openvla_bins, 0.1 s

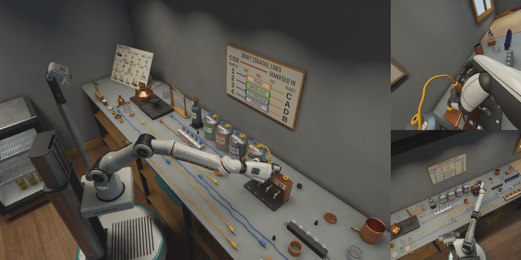R 411 181 1439, 58 -7 81, 78 31 -54, 11, tips 26 44 154, 25 88 156, 9 64 89, -15 61 79, -32 60 72. Base. Camera 2029, -6 -79 -61

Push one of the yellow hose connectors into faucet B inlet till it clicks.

128 128 128 128 128 128 19 128 128 128 128 128 128 128 127 134 128 129 131 128 128 131 128 128 128
